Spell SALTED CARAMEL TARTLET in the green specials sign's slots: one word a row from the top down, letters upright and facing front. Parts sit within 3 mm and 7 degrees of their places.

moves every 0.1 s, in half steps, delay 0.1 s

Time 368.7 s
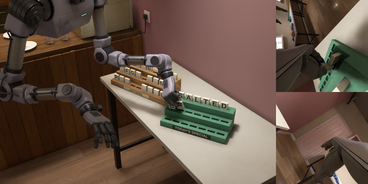C530 R460682466511579440569451447096t515488623i526605624m505606625r484606622l460602603e356654525 L540706569567573487548470582007t515465625i521442625m505444626r488457555l472460551e447659619

L495514496
L494508499502500501500t499490497
L494504499500500504500
L497504501497498507500
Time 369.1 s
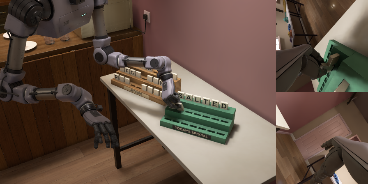C530 R460682466511579440569451447096t515488623i526605624m505606625r484606622l460602603e356654525 L540709569568573489549467580007t515465624i521442625m505444626r488457555l472460551e446659618

L507506503492496518500
L514508508490496528500
L518508508488496532500
L517510507491496531500
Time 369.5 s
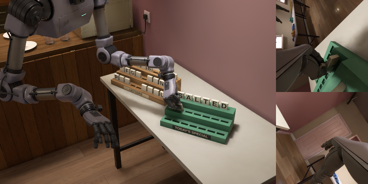C530 R460682466511579440569451448096t515488623i526605624m505606625r484606622l460602603e356654525 L541710570557581486552478583007t514466624i521443625m505444626r488457555l472460551e455659623

L511508505493498521500
Lt502490497
L500500500
hold
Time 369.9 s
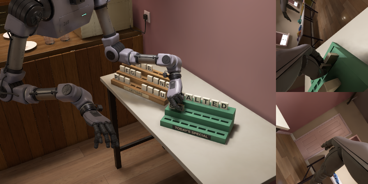C530 R460682466511579440569451448096t515488623i526605624m505606625r484606622l460602603e356654525 L542712570547587483552488584007t514466625i521443625m505444625r488457555l472460551e461658625

hold
hold
Lt500495498i500502499m500503498
Lt499500500i500501500m500500501
Lt500501500i500499500m500499500
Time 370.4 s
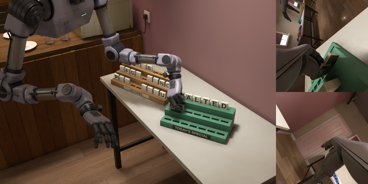C530 R460682466511579440569451447096t515488623i526605624m505606625r484606622l460602603e356654525 L542712570547587483552488584008t515467624i521443625m505444625r488457555l472460551e461658625

Li500499500
Li500498500m500499499
Lt500501500m500499500
Lt500504500i500497500m500497500
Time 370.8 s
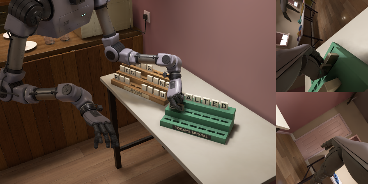C530 R460682466511579440569451447096t515488623i526605624m505606625r484606622l460602603e356654525 L542712570547587483552488584011t515468625i522441625m505442625r488457555l472460551e460658625

Lt500503500m500497500
Lt500501500i500498500m500496500r500502504l500501503
Lt500498500r500503506l501503505
L500494500r500503507l501502506
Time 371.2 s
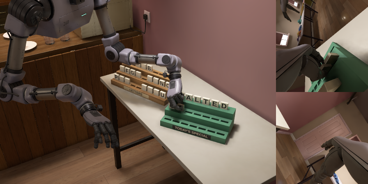C530 R460682466511579440569451447096t515488623i526605624m505606625r484606622l460602603e356654525 L542712570547587483552488584017t515471625i522438625m505439625r488458558l472460552e460658625

L500484500r500501506l500501505
L496470505499496502500r500500504
L487458514496488505500l500500502
L476456531492476508500r500500501
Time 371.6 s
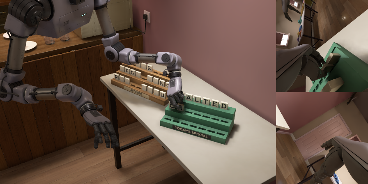C530 R460682466511579440569451447096t515488623i526605624m505606625r484606622l460602603e356654525 L542707571547587484551489585016t515469625i522438625m505438626r489460565l473462558e459659626

L462464549486462513500r500500501
L445474568481446518500
L432486584477430523500
L424496591475420522500
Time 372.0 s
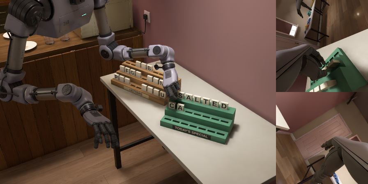C530 R460682466511579440569451447096t515488623i526605624m505606625r484606622l460602603e356654525 L533700582542590488523502597016t515469625i522438625m505438626r489460566l473462559e444660643

L422500597475416522500
L418502600478414521500
L418500600481412518500
L419500598485412515500
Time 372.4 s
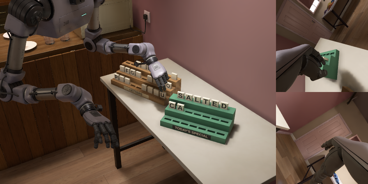C530 R460683466511579440569451447096t515488623i526605624m505606625r484606622l460602603e356654525 L516700602532595495464517592016t515469625i522438625m505438626r489460566l473462559e417652660

L418500600485410515500
L421502599488410512500
L422502595492414509500
L424502591494414508500
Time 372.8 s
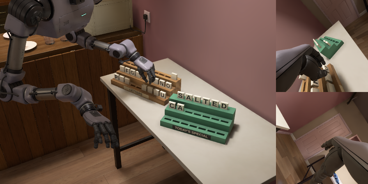C530 R460683466511579440569451447096t515488623i526605624m505606625r484606622l460602603e356654525 L500700622522597503416518551016t515469625i522438625m505438626r489460566l473462559e394639662

L423502593497414507500
L423502593499414506500
L422504595502412505500
L422514597503410503500
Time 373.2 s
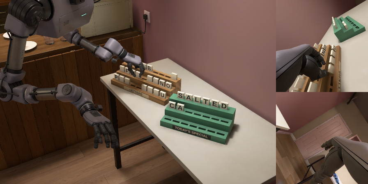C530 R460682466511579440569451447096t515488623i526605624m505606625r484606622l460602603e356654525 L484700641512599510401513493016t515469625i522438625m505438626r489460566l473462559e382628663

L422530595506412501500
L428542587507418499500
L442548569509432499500
L459544550506448501500
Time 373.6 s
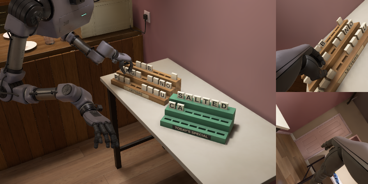C530 R460682466511579440569451447096t515488623i526605624m505606625r484606622l460602603e356654525 L469706660504598517421514440016t515469625i522438625m505438626r489460566l473462559e380626662

L472538536506464501500
L482526523504480502500
L490518513
L495510507
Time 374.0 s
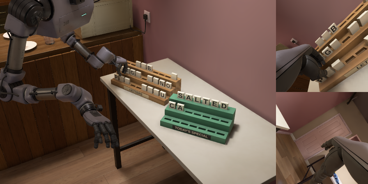C530 R460682466511579440569451447096t515488623i526605624m505606625r484606622l460602603e356654525 L464713667500598521437516424016t515469625i522438625m505438626r489460566l473462559e382628662

hold
hold
hold
L500512500
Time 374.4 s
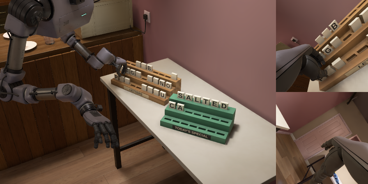C530 R460682466511579440569451447096t515488623i526605624m505606625r484606622l460602603e356654525 L463714667499598521437516424016t515469625i522438625m505438626r489460566l473462559e382628662

L500524500
L500528500
L500524500
hold
